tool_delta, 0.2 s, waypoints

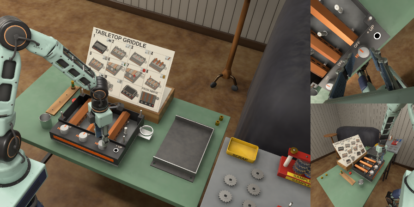R -141 1119 918, 0 100 0, 56 0 -83, 48. Base. Camera 1241, 5 70 71, 100 -8 0

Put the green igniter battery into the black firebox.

R493477466500500489500
